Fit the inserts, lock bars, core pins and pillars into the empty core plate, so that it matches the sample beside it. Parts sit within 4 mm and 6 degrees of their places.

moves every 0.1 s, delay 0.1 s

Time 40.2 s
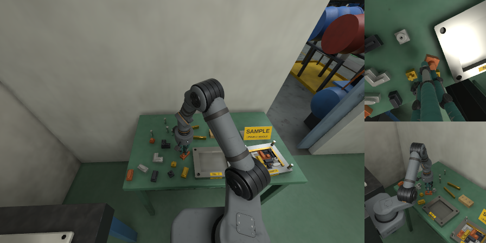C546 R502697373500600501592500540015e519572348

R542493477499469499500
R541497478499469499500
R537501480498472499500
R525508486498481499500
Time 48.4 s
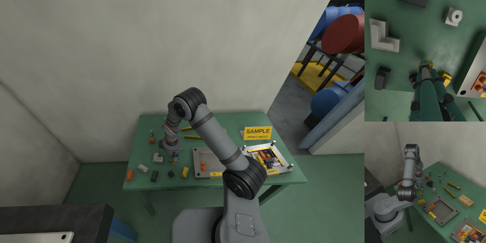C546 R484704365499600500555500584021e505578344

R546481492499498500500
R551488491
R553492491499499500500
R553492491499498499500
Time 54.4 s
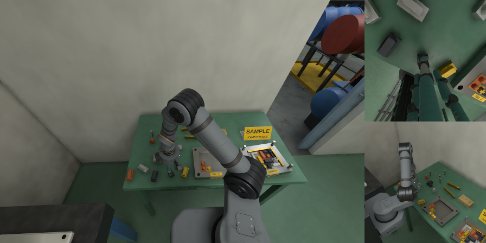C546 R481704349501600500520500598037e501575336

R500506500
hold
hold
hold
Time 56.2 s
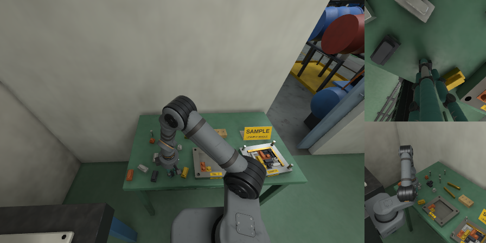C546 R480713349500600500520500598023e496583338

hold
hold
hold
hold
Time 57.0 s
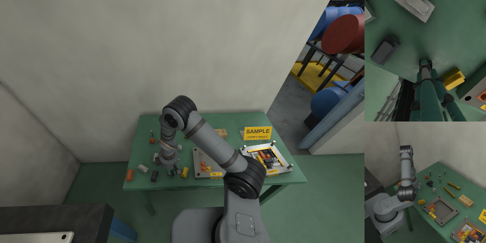C546 R480712349500600500520500598021e496582338

R502469500
R516468501500504499500
R531472503500508499500
R544481505499510500500
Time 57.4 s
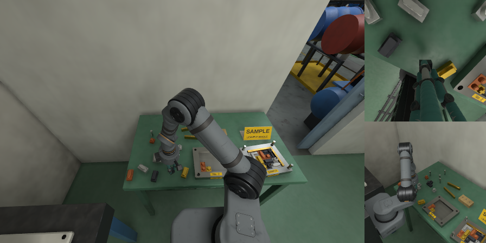C546 R483701349500600500522500598021e503573335

R551490505499512500500
R553494505500513500500
R552494505500513499500
R552494505500512499500
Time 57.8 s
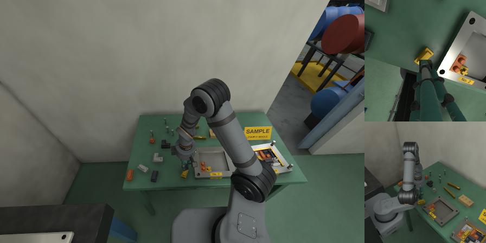C546 R504695351499600500539500592021e520566336

R552494506500512499500
R552495506500513500500
R552496505499513500500
R551500505500512499500
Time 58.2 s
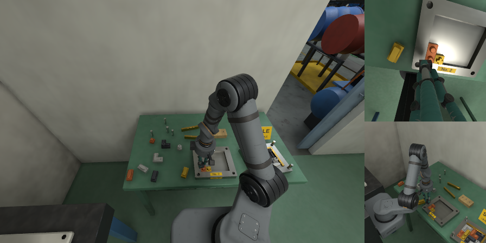C546 R527692354499600500556500583021e538563337

R545506505500511499500
R527515503500507499500
R509521502
R500519501e497517510
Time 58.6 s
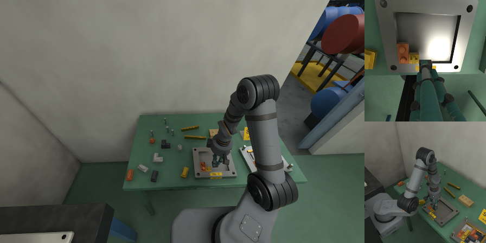C546 R546696356499600500568501573021e551565341

R498514500e499513504
R500508499e501509500
R500505499
hold
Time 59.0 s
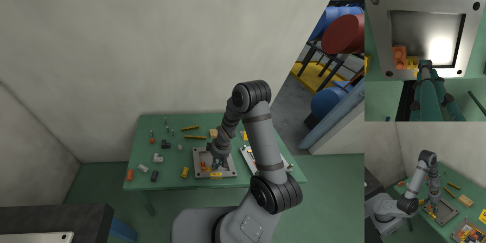C546 R546702356500600500568500573021e550571344

hold
R500499500
hold
R501500500
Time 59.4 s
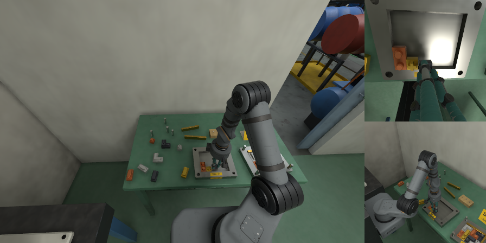C546 R546703356500600500568500573021e550571344

R500504500
R500509500e501508503
R500513500
R500514500
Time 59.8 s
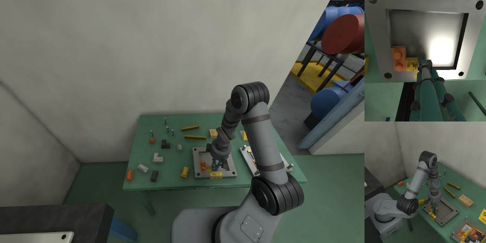C546 R546705356500600500568500573021e550573345

R499509499
R499504498
R499500498
R498500498
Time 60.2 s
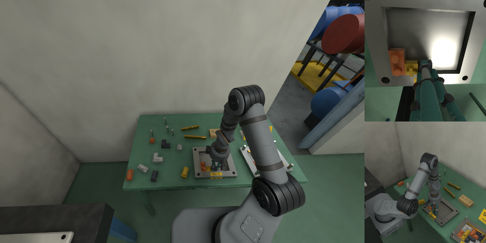C546 R546709356500600500568500573021e549577347

hold
R500500499
hold
Re507503487
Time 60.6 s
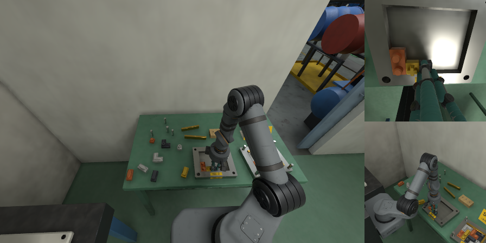C546 R545709356500600500568500573021e549577347

hold
hold
hold
R499500500499500500510
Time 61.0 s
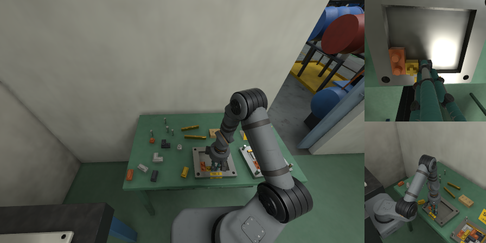C546 R545709356500600500568500573021e550578343

R499500500500500500508
R500500500
R500500500500500500500
R500499500
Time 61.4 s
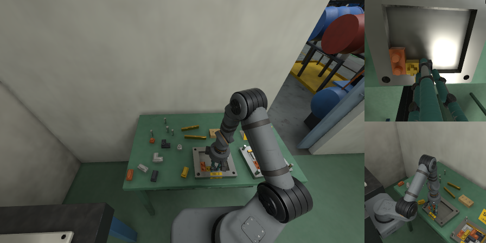C546 R545709356500600500568500573029e550578343

R500496500
R500492500
R500489500
R500489500
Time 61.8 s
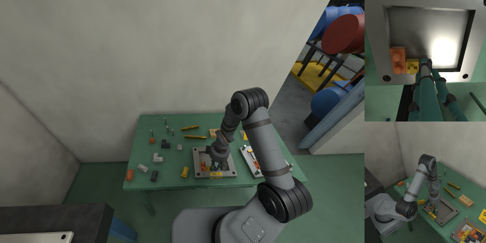C546 R545708356500600500568500573029e551576342

R500493499
R500498500
hold
hold
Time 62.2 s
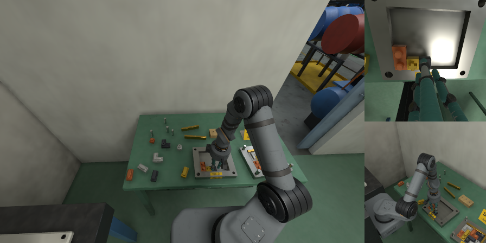C546 R545704356500600500568500573029e551573341

R500493500500500500508
R498486501
R485484503500502500500
R469487506500503500500
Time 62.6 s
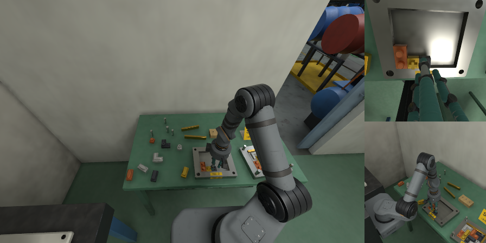C546 R545701356500600500568500573036e552571339

R458493508500503500500
R452498510500503500500
R450500510500504500500
R451501510500504500500
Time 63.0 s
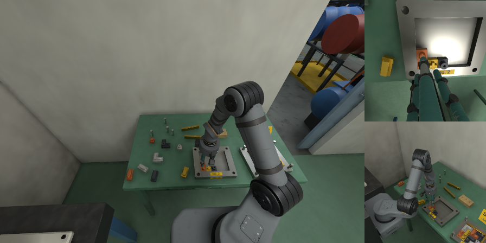C546 R528698359500600500572500570037e540569339

R451502509500504500500
R450502510500504500500
R450501510500504501500
R451501510500504501500
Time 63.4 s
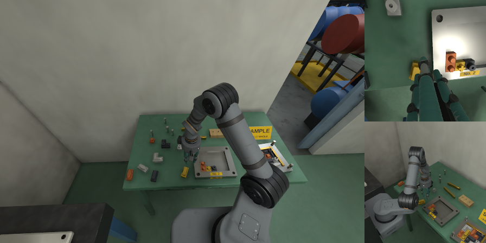C546 R506698363501600500576500565037e524573341

R451501509501504500500
R451501510501504500500
R450502510501504501500
R451503510501503501500
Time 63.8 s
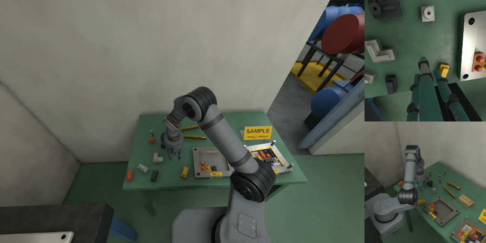C546 R484699367501600499580500560037e509578343

R453506509500503501500
R457509509500503501500
R470514506501503500500
R483517503e488519501
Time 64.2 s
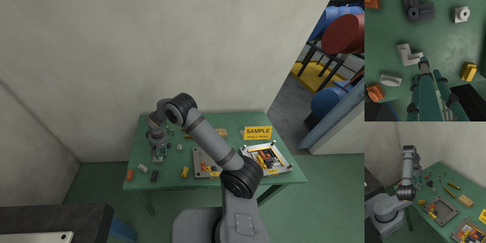C546 R463701371500600499583500555037e495586345

R494512502
R500505501
hold
R500501500
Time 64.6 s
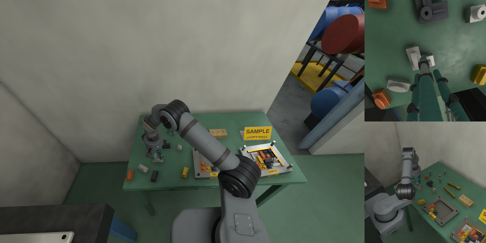C546 R458707372501600500584500554037e491592345

hold
hold
R499506500
R498512499
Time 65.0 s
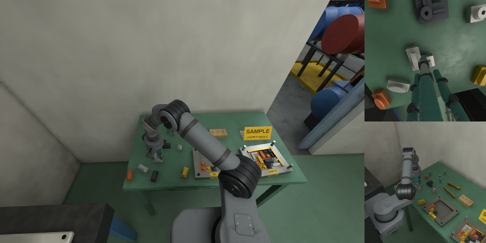C546 R459707372500600500584500554037e491592345

R499513499
R500510500
R500506501
R500503500
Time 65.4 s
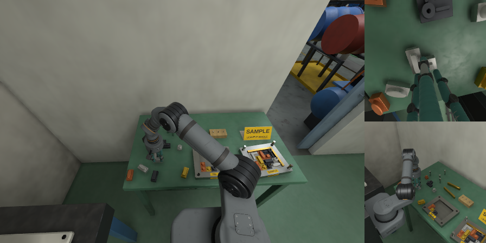C546 R458712371500600500584500554037e490596346

hold
hold
hold
R500500500500500501473
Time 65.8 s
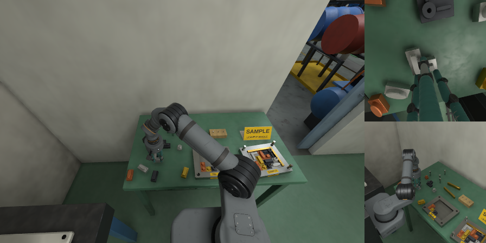C546 R458713371500600500584500554037e490596346

hold
R501500500500500500500
R500500500
hold
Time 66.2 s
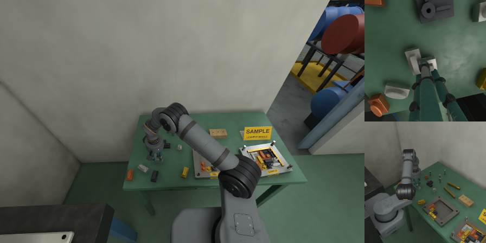C546 R458713371500600500584500554024e490596346

hold
hold
hold
hold
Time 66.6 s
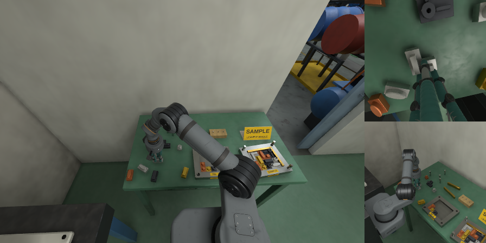C546 R458713371500600500584500554022e490596346

hold
R500495500
R501489500500501500500
R507481501500505500500
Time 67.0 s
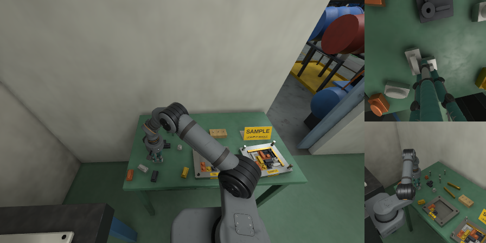C546 R458712371500600500584500554022e491596346

R517476500500511500500
R530475501501519501500
R542480502500526500500
R549485502499530500500
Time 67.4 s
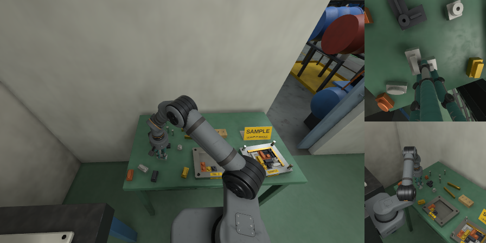C546 R468703372499600501594500534022e498587345

R550489502500532500500
R549490501500532500500
R549489500500532500500
R550489501500532499500
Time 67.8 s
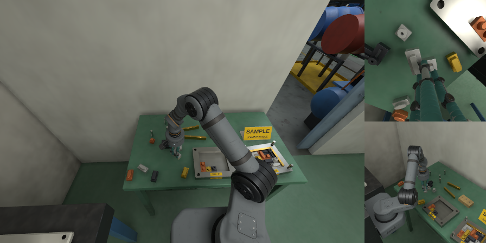C546 R490699373499600500599501486022e513579345

R550490502499532499500
R550491502499531500500
R550491501500531500500
R548494501501531499500
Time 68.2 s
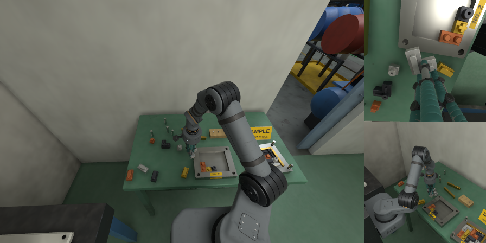C546 R512695374499600500580501440022e529573345

R543498501500528499500e529499499
R528507501500518500500
R511515501500507500500
R502516500
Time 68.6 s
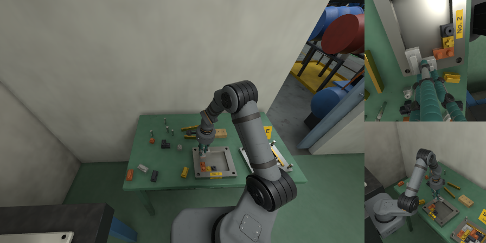C546 R527697375498600500555501417022e541572345

R499512500
R500507500501500499500
R501503499
hold
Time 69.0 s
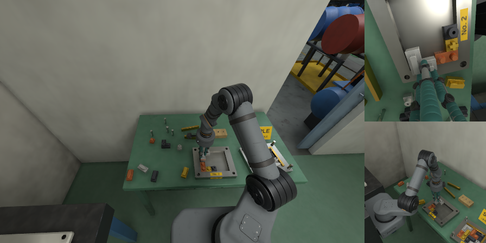C546 R528702375500600500554500416022e540577348

R499499500
hold
hold
R501503499501500500500
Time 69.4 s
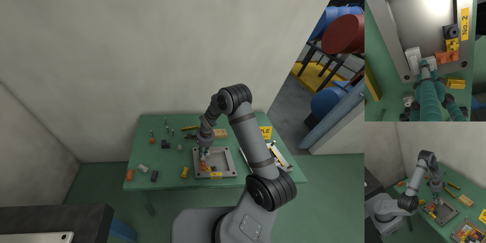C546 R528703375500600500555500416022e540577348

R501508499502500501500
R500512499
R500512500
R499508499
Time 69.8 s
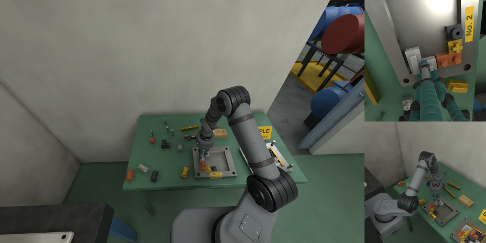C546 R528708375499600501555502416022e540580350

R499502499
R499499498
R499498498
R499498499
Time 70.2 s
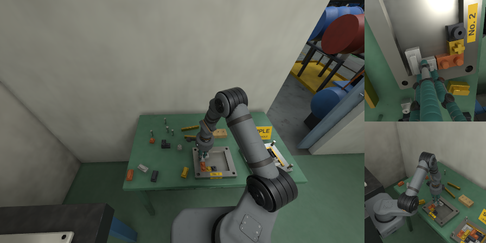C546 R528710374499600501554502416022e539582351

hold
hold
R500500500500500500510
R500500500500500500508
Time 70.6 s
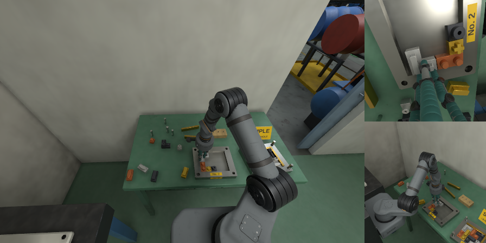C546 R527710374499600501555502416022e539582350

hold
hold
R500498500
R500494500
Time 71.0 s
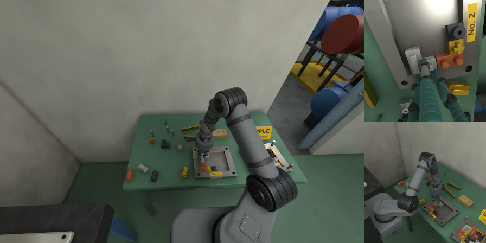C546 R527710374499600501555502416030e539582351

R500491499
R500489499
R500490500
hold
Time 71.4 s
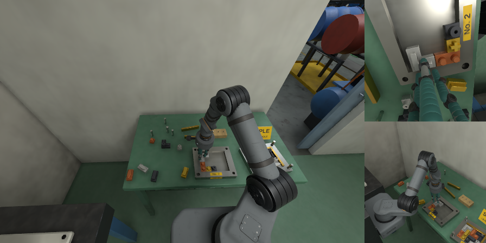C546 R527705374499600502555502416030e539579349

hold
hold
hold
R500492500500499500515
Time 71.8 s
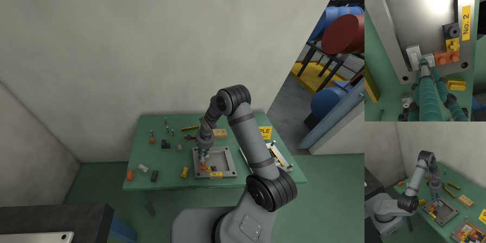C546 R527705374499600501555502416030e540578349

R497485498500497500500
R486487487500489500500
R474493476500480499500
R467498470500474499500
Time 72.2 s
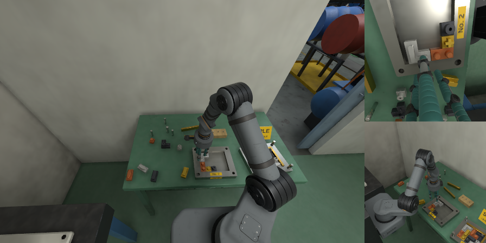C546 R523700370499600502564502424045e538574346

R465502467499472499500
R466505467499472499500
R468507470499474500500
R477512479499482500500
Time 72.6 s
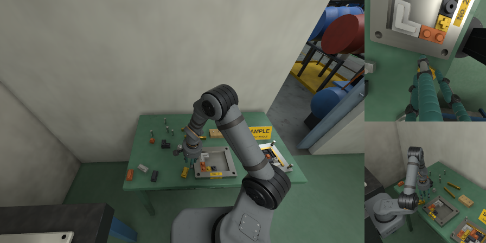C546 R508701356500600501590501457045e525573339

R488516488499490500500
R495512496
R499506499
hold
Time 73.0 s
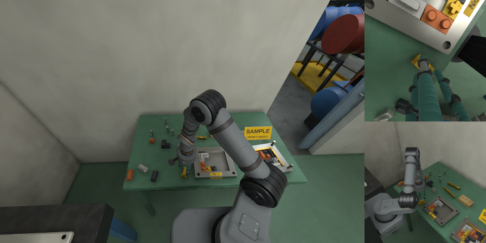C546 R503707351500600500595500470045e517577337

hold
hold
R500506500
R499512500e498512502
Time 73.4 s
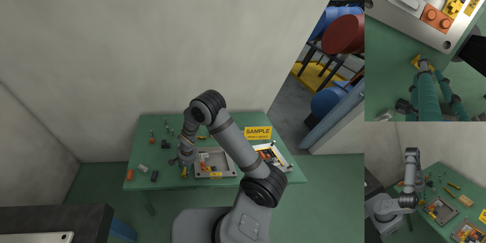C546 R503707351500600500595500470045e517577338

R498513500
R499510500
R500506500
R500503500
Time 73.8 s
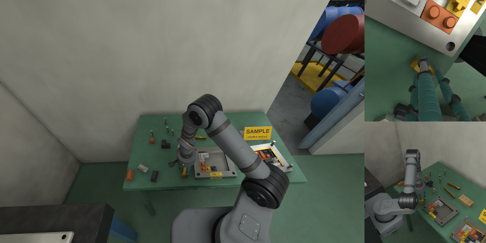C546 R503712351500600500595500470045e516582339

hold
hold
R500500500500500500473
hold
hold
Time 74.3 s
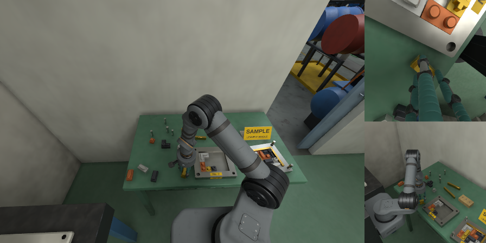C546 R503713351500600500595500469045e516582339

hold
hold
hold
hold
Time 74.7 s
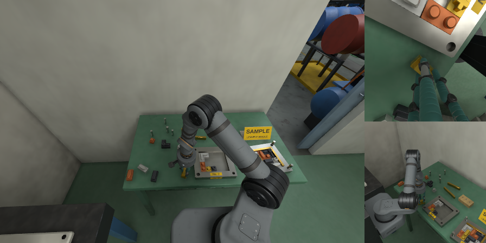C546 R503713351500600500595500469031e516582339

hold
hold
hold
R500495500
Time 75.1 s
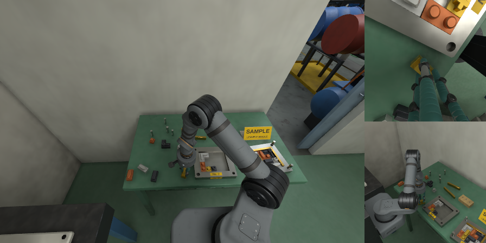C546 R503713351500600500595500469030e516582339

R500489500
R500477500
R503468501500499500500
R517467507500495500500
